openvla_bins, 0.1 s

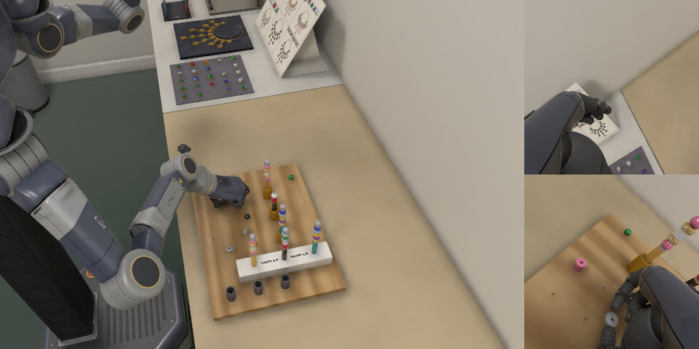R -85 80 1214, 3 64 77, 94 -28 19, 12, tips 18 28 106, 18 65 108, 7 45 65, -10 42 58, -21 41 52. L -148 -480 1184, 1 67 74, -97 18 -15, 96, tips 15 12 123, 21 -106 124, 4 -106 125, -13 -107 122, -28 -104 102. Base. Camera 974, -1 -67 -74

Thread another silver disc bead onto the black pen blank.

128 128 128 128 128 128 35 128 128 128 128 128 128 128 128 129 128 128 129 128 128 129 128 128 128 128 128 128 255 128 128 128 128 128 128 128 128 128 128 128 128 128 128 128 128 128 128
